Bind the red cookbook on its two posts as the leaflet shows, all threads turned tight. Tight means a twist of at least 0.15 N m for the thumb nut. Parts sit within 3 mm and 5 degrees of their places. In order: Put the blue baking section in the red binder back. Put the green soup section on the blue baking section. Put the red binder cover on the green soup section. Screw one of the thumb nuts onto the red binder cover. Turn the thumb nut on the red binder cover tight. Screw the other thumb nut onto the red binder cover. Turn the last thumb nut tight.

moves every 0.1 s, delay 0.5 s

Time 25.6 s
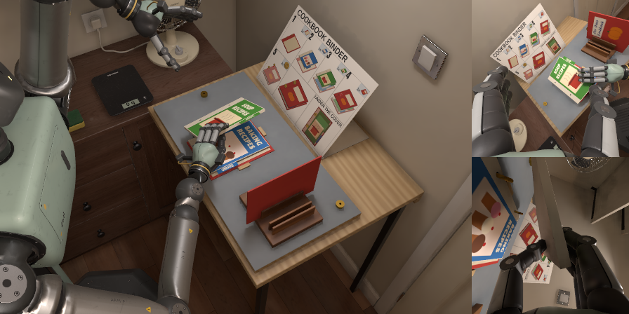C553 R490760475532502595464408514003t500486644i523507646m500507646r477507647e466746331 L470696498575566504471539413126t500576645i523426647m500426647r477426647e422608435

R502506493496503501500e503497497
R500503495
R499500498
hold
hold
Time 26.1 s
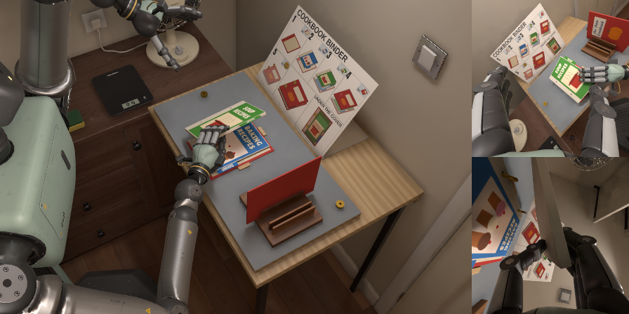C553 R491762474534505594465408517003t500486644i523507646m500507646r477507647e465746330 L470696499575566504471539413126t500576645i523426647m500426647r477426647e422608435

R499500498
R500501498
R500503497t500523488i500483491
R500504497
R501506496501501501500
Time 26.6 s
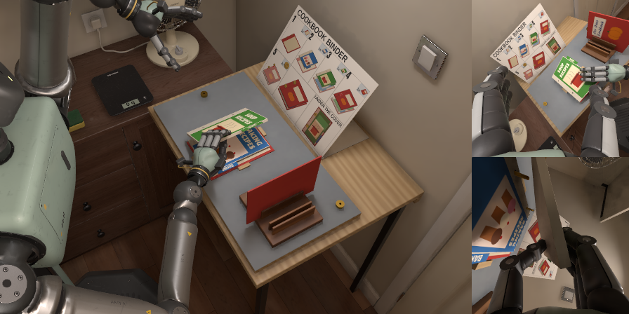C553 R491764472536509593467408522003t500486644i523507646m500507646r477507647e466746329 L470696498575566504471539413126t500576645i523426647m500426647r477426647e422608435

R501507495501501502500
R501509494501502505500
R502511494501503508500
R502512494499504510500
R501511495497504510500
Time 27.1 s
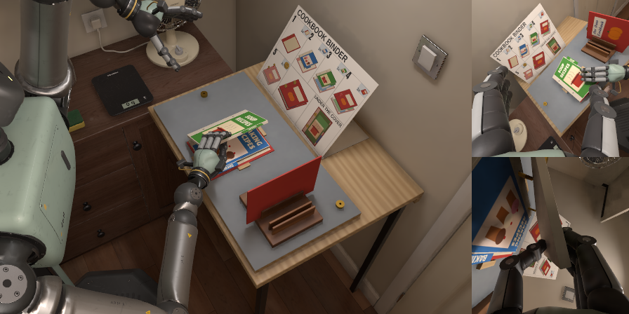C553 R492766472536509593467408522003t500486644i523507646m500507646r477507647e465746329 L470696498575566504471539413126t500576645i523426647m500426647r477426647e422608435

R500508496497503508500
R500506497498502505500m500490496r500484492
hold
R499500499499501500500
hold
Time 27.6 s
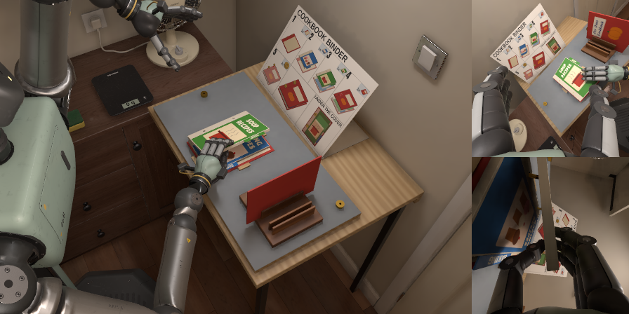C553 R493772469539513591479405523003t500486644i523507646m500507646r477506646e463749328 L470696498575566504471539413126t500576645i523426647m500426647r477426647e422608435

hold
R499499499498501502500
R499500499495501504500
R500500500492502506500e509490505
R500501501489502509500
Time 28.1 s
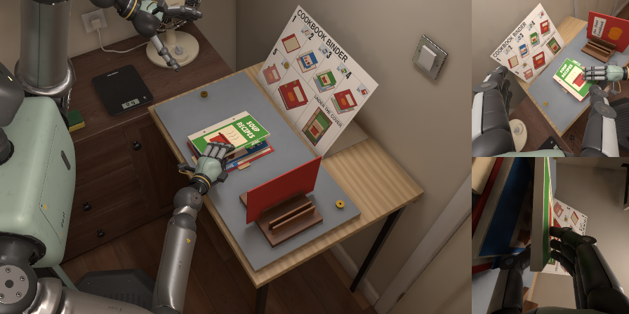C553 R494775468541519589488404526003t500485645i523506646m500506645r477505646e462750328 L470696498575566504471539413126t500576645i523426647m500426647r477426647e422608435

R500502501488503510500
R500502501489503508500t500527486i500486493m500493496r500487493
R498503500493502505500
R497504499497501501500
Ri500486494m500494498r500488494
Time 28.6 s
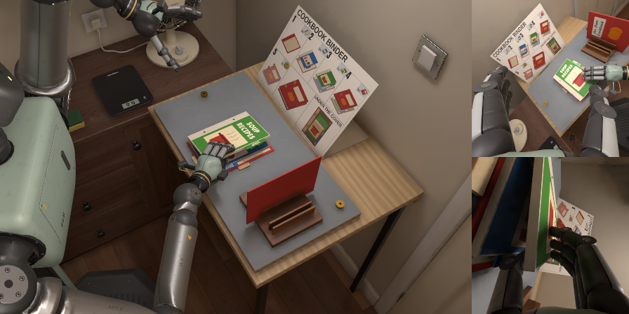C553 R494776468541528587494406533003t500484645i523505645m500505645r477504646e464748328 L470696498575566504471539413126t500576645i523426647m500426647r477426647e422608435

R497502499
hold
hold
R498501500
R499501500
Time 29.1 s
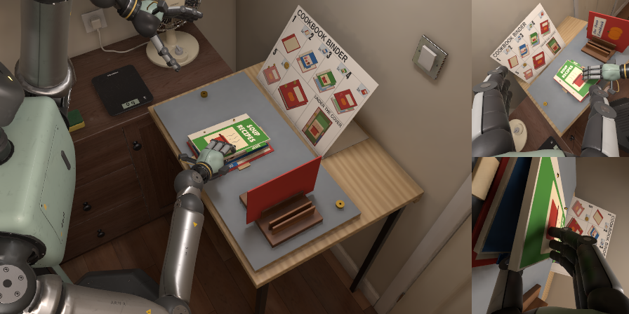C553 R494777469540544580507411545004t500483646i523505644m500505644r477503645e466746332 L470696498575566504471539413126t500576645i523426647m500426647r477426647e422608435

R498501501
R497500501
R497500499
R497500498
R499500498
R500500498
hold
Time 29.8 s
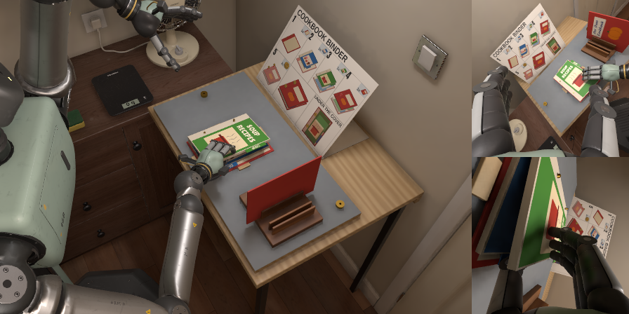C553 R494778469540544581506411545004t500483646i523505644m500505645r477504645e465746332 L470696498575566504471539413126t500576645i523426647m500426647r477426647e422608435

R499499499
Rt500529485i500487495m500494498
hold
hold
R499499500495501501500t500515494i500493498m500497499r500494497
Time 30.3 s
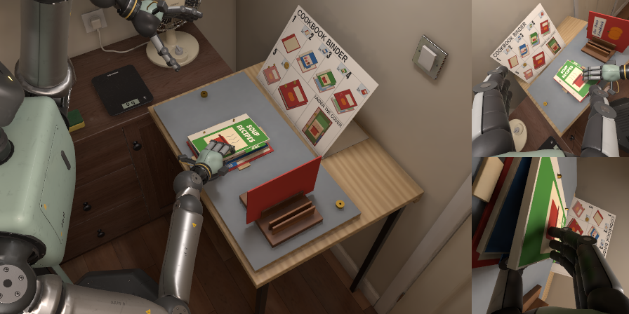C553 R494778469540544581506411545004t500483646i523505645m500505645r477504645e465746332 L470696499575566504471539413126t500576645i523426647m500426647r477426647e422608435

R500499501491501502500t500500499i500499500m500499500r500499500
R502499497490501502500t500499500i500501500m500501500r500501500
R504499491492501501500
R507498485495501500500t500502499i500501500m500501500r500501500
R509496481t500501499i500500499m500501499r500501499
R505492480t500498499i500504500m500505500r500505500e504496485
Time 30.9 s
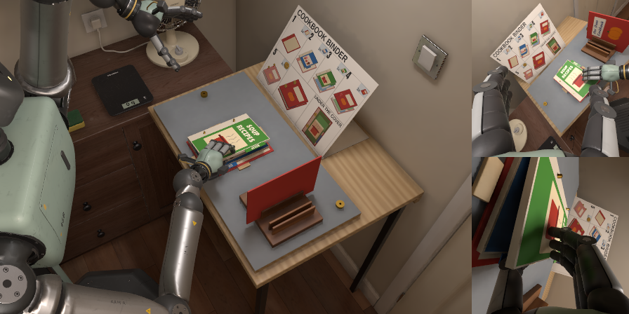C553 R494778469540547579507413549005t500482646i523505645m500505645r477504645e466746333 L470696498575566504471539413126t500576645i523426647m500426647r477426647e422608435

R497486482t500498499i500509501m500509501r500510501e504495486
R489480484m500509501r500510501
R485475486t500501499m500506501r500507501
R487479490t500503500
R492487493t500503499
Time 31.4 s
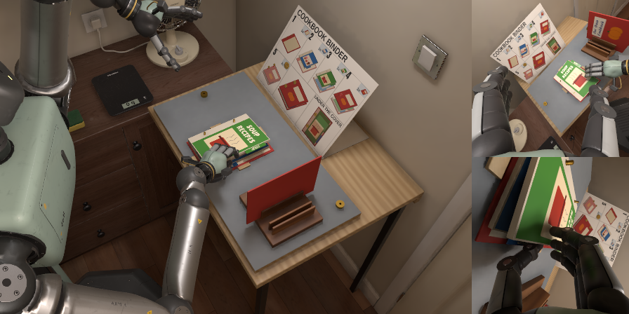C553 R497778463540555573509418557010t500479646i523508645m500507645r477506645e467744331 L470696498575566504471539413126t500576645i523426647m500426647r477426647e422608435

R496493496i500501500r500501500
R498497498m500501500
Rt500501500
hold
hold
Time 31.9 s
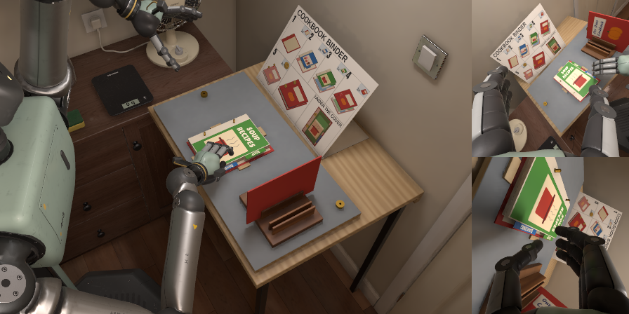C553 R492768456540555573508418557020t500479645i523517646m500516646r477516646e468743324 L470696498575566504471539413126t500576645i523426647m500426647r477426647e422608435

hold
R500493494497499498500t500496500i500504500m500504500r500504500
R501487489494498495500t500492500i500508500m500508500r500508500
R502480483491497491500t500490500i500510500m500510500r500510500
R503474478488495489500r500508500e514480502
R504472475487495488500e515476505
R504472475486495488500e515475509
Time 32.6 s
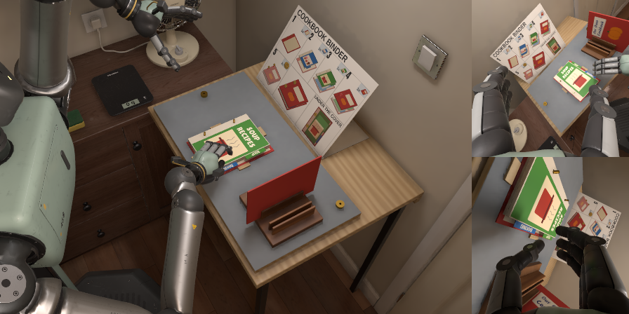C553 R491767455540555573508419557019t500481645i523517646m500517646r477517646e468743324 L470696498575566504471539413126t500576645i523426647m500426647r477426647e422608435

R504472476486495488500e517468511
R505472476486495488500e522453508
R507473474486496488500e524440502
R510475473486496488500e520436496
R513478472486496488500e514438491
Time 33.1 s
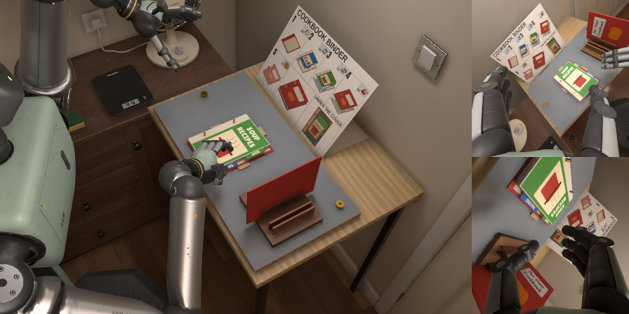C553 R493755444546561565489431572038t500471645i523527646m500527646r477527646e474735324 L470696498575566504471539413126t500576645i523426647m500426647r477426647e422608435

R515479471486495488500e507440487
R516481471486495488500e505444485
R517482471486495489500e500448485
R518483472487495489500e496452483
R516484475488496490500e493455484
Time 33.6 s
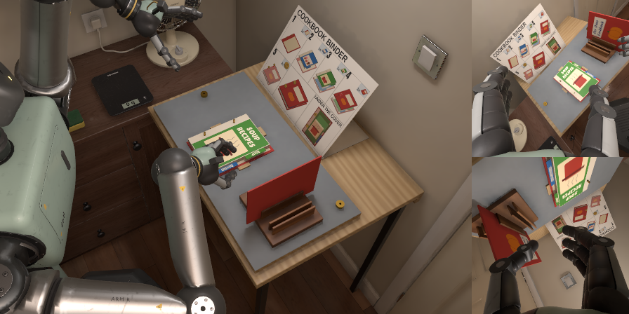C553 R498741431555564554468456584039t500471645i523528646m500528646r477528646e484709325 L470696498575566504471539413126t500576645i523426647m500426647r477426647e422608435

R511489481491497492500e494469489
R507492488494498495500e496483493
R503496494e498492496
hold
R499499499
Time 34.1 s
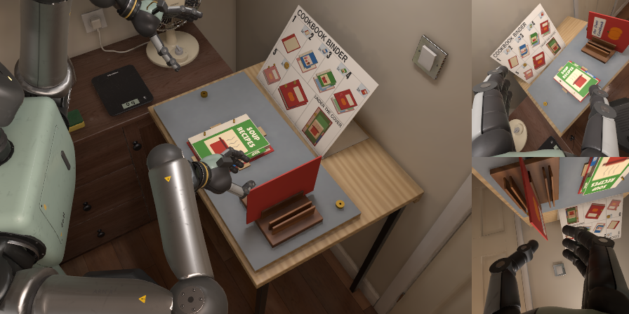C553 R508732415565563543454487588039t500471645i523528646m500528646r477528646e486679317 L470696498575566504471539413126t500576645i523426647m500426647r477426647e422608435

hold
hold
R501504501t500503500i500497500m500497500r500497500e499497501
R505511504t500505500i500495500m500496500r500495500e501503503
R510518507m500496500e503512503
R513523509t500505500i500495500m500496500r500495500e505520506
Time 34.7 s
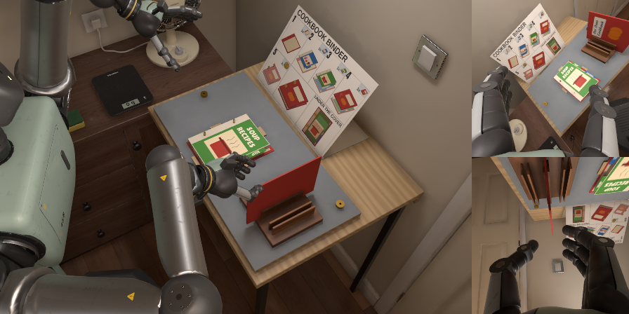C553 R511729411567562540451497587039t500471645i523528646m500528646r477528646e484669313 L470696498575566504471539413126t500576645i523426647m500426647r477426647e422608435

R513524510499499499500t500505500i500495500m500496500r500495500e504519505
R512521509t500505500m500496500e503516504
R512517508t500505500i500495500m500496500r500495500
R511514507t500505500i500495500m500496500r500495500
R510511506t500505500m500496500
R509511505t500505500i500495500m500496500r500495500
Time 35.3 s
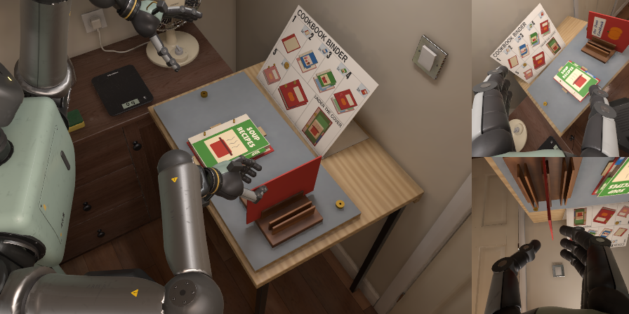C553 R515737414567562540451497587031t500475645i523523646m500524646r477523646e485673315 L470696498575566504471539413126t500576645i523426647m500426647r477426647e422608435

R507508504t500505500i500495500m500496500r500495500
R504504502t500505500m500496500r500495500
Rt500505500i500495500m500496500r500495500
Rt500505500i500495500m500496500r500495500
R499499499t500505500i500495500m500496500r500495500
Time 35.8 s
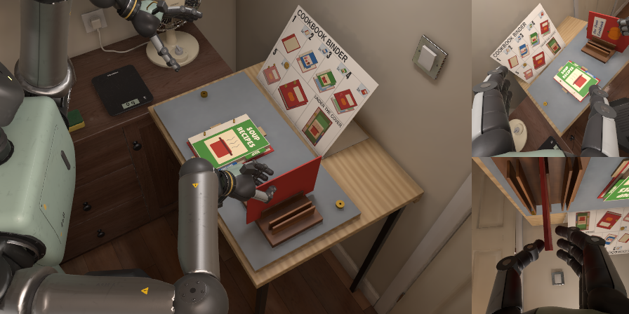C553 R522747419568562540451498587018t500482645i523516646m500518646r477516646e486680318 L470696498575566504471539413126t500576645i523426647m500426647r477426647e422608435

Rt500505500i500495500m500496500r500495500
Rt500499500i500499500m500496500r500500499
Rm500496500r500500499
Rt500499499i500500499m500496500
Rt500503499i500498499m500501500r500499500
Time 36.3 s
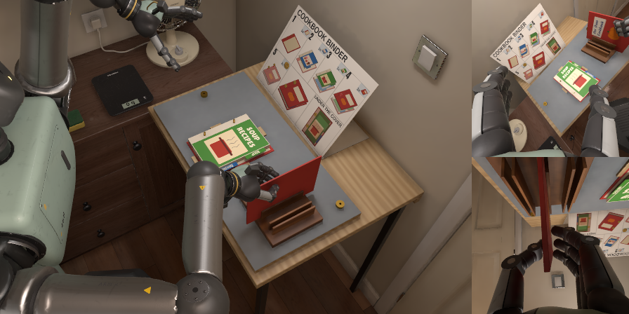C553 R525749420568562540451498587006t500489645i523510647m500512646r477510647e486682319 L470696498575566504471539413126t500576645i523426647m500426647r477426647e422608435

R499498499t500513495i500494498m500496498r500494498
R499493499t500522489i500489496m500492496r500489496
R499486499t500527484i500485493m500486493r500486493
R499477499t500525485
R498471500i500485493r500485493
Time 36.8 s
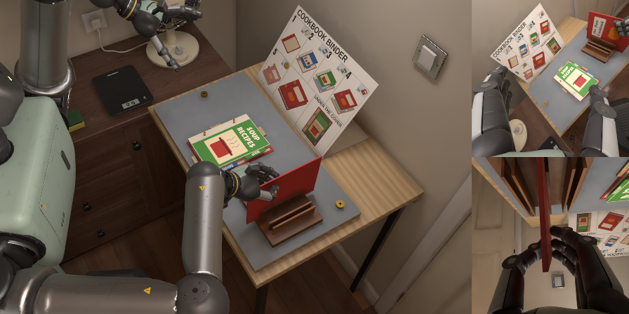C553 R525749420568562540451498587002t500488645i523508647m500508647r477509646e486682319 L470696498575566504471539413126t500576645i523426647m500426647r477426647e422608435

R496471502502500501500e498484500
R494476505504499502500
R490483513507498504500
R484492520512496506500
R481499525515495507500
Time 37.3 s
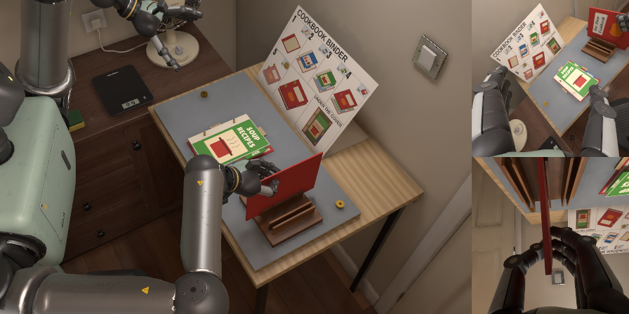C553 R525742420568562540450498587000t500492644i523507646m500507646r477508646e486680318 L470696498575566504471539413126t500576645i523426647m500426647r477426647e422608435

R481503526517496507500
R481506526517496507500e502528493
R481509525518495507500e500530492
R481511525518495507500e499534492 Le502501499
R481512525518496507500e498537495
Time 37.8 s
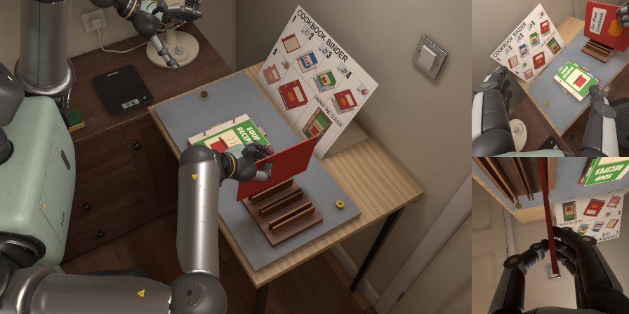C553 R520734428561561551448482583000t500492644i523507646m500507646r477508646e486677317 L470696498575566504471539413126t500576645i523426647m500426647r477426647e422608435

R483510525518497507500
R482515525518496507500t500523487
R482512525519496507500
R482512525518496507500
R482513525518496506500
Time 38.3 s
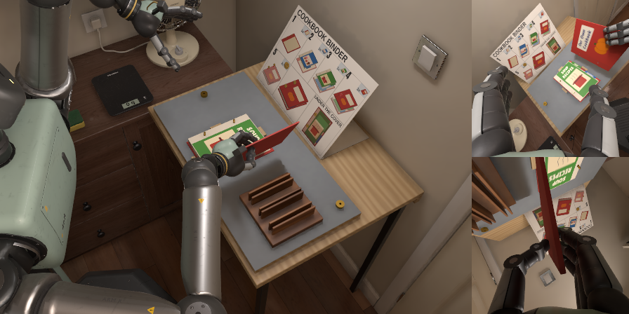C553 R510738443548548573447450568000t500492644i523507646m500507646r477508646e486692314 L470695498575566504471539413126t500576645i523426647m500426647r477426647e421609434

R483514524518497506500e488538516
R484517522517497506500e486536517
R486519520516498505500e484536518
R488522517514498505500
R490521514512499504500r500484492
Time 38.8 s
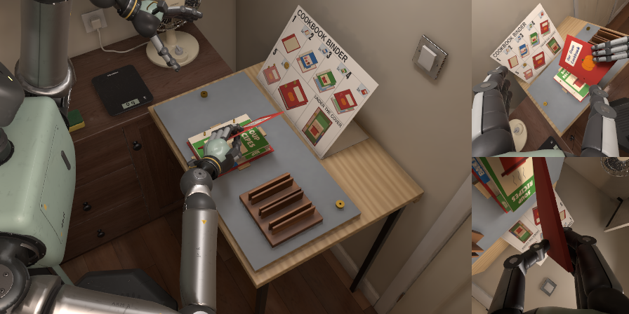C553 R500745458537528588452424544000t500492644i523507646m500508646r477508647e483713316 L470696498575566504471539413126t500576645i523426647m500426647r477426647e422608435

R493516509509499503500
R494510505506499502500
R497504501503500501500
hold
R499498499501500500500
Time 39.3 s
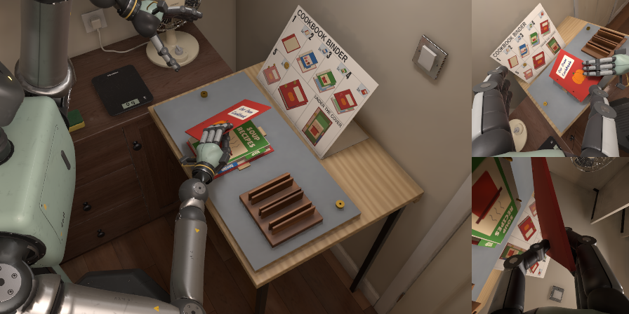C553 R493755470532505595460410518000t500492644i523507646m500508646r477508647e475733326 L470696499575566504471539413126t500576645i523426647m500426647r477426647e422608435

hold
hold
R500501498500501501500t500522488i500484492
R501503496499502501500
R502506493498502502500
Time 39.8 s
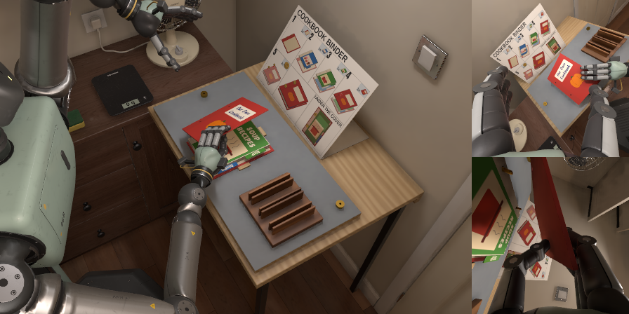C553 R491759472531499595462408511000t500492644i523507646m500508646r477508647e470740330 L470696498575566504471539413126t500576645i523426647m500426647r477426647e422608435

R502508492497503503500
R502507493498503502500
R501504495499502501500
R500502497499501501500
hold
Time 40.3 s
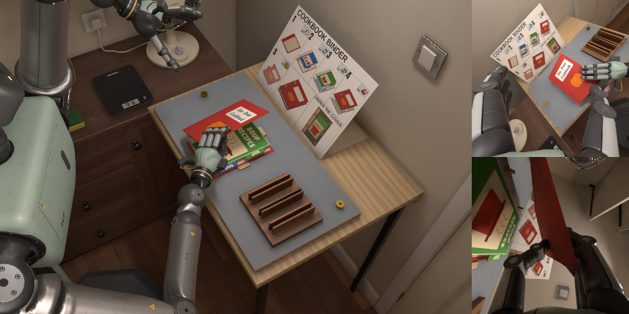C553 R492760471533500595464408513000t500492644i523507646m500508646r477508647e470740329 L470696498575566504471539413126t500576645i523426647m500426647r477426647e422608435

Rr500483491
hold
hold
R499499498
R500501497
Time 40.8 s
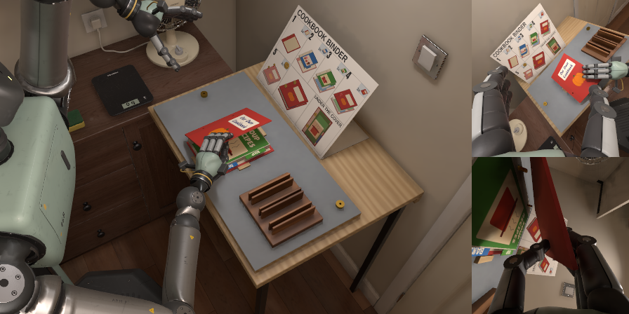C553 R493764469536505593468407518000t500492644i523507646m500508646r477508647e469741328 L470696498575566504471539413126t500576645i523426647m500426647r477426647e422608435

R500503496
R501504496
R501506495501500501500t500521489
R501508494501501503500e499502498
R502509494501502505500
R502510494501503507500
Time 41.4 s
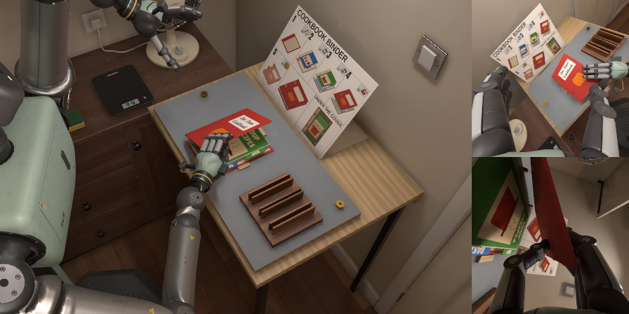C553 R493764468536505593468407518000t500492644i523507646m500508646r477508646e469741327 L470696498575566504471539413126t500576645i523426647m500426647r477426647e422608435

R502512494499503509500
R501512495498504510500
R501509496498503509500
R500506497498502506500
R500502497498501503500
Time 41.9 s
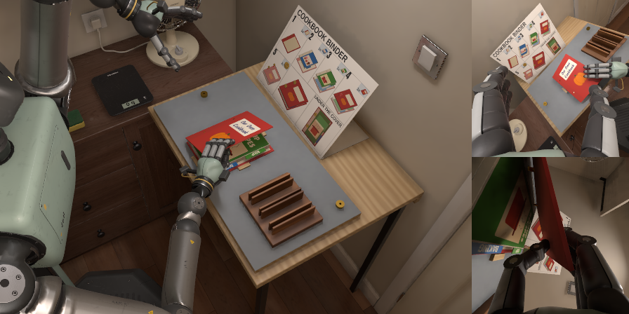C553 R494768466537506593472406517000t500492644i523507646m500508646r477508646e468743326 L470696498575566504471539413126t500576645i523426647m500426647r477426647e422608435

hold
hold
R499499499497501502500t500517491i500488494m500490495r500488494
R499499500494502504500t500506497i500496498m500497498r500496498
R499498501490502506500t500499500i500501500m500501500r500501500
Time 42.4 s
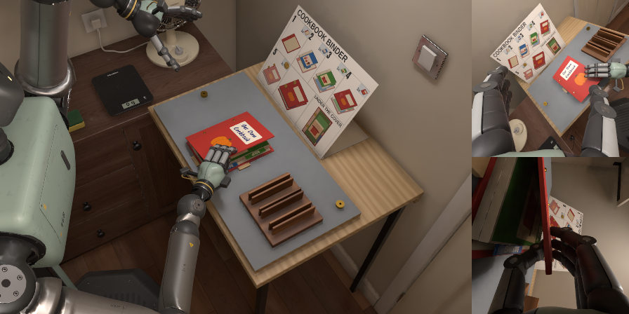C553 R495774465540515590488403521000t500491645i523507646m500507646r477507646e467745325 L470696498575566504471539413126t500576645i523426647m500426647r477426647e422608435

R499499502486502508500e512483507
R499499502485503509500m500501500r500501500
R499500502485503509500t500500499i500502500m500501500r500501500
R499500501486502509500t500498499i500503500m500503500r500503500
R501499498488502507500t500494499i500508500m500508500r500507500
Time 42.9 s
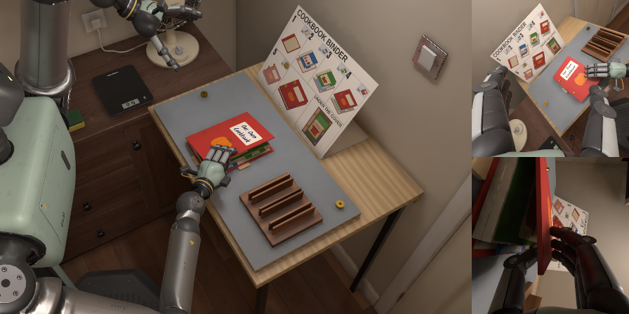C553 R496775465541521589493404526000t500490645i523506646m500507646r477507646e468744325 L470696498575566504471539413126t500576645i523426647m500426647r477426647e422608435

R503498491492502504500t500492499i500509500m500508500r500510500
R506498485t500492499r500507500
R507498482m500503501r500503501e504496485
R505497482e504495485
R500491484t500499500
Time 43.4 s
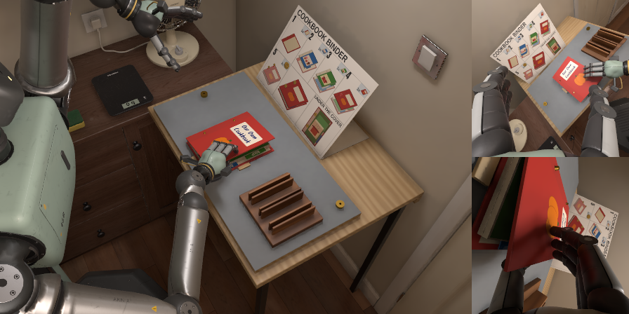C553 R496776465539550578509414550004t500487645i523509646m500509646r477510646e472737330 L470696498575566504471539413126t500576645i523426647m500426647r477426647e422608435

R493483486t500501501
R488479487t500503501
R486478487
R489482490
R493488494
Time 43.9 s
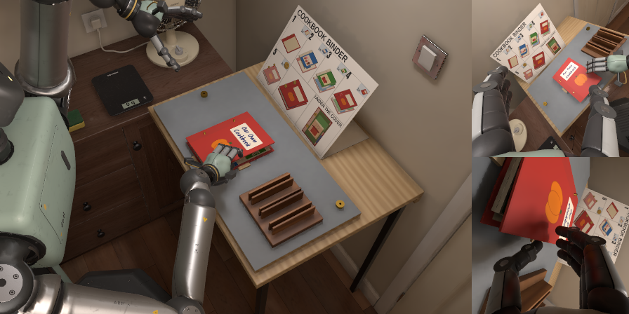C553 R499775458539556573513418556021t500478644i523517646m500517646r477518647e474734327 L470696498575566504471539413126t500576645i523426647m500426647r477426647e422608435

R497494497
hold
hold
hold
R503500490495496497500t500499500i500502501m500502500r500501500 L501499498
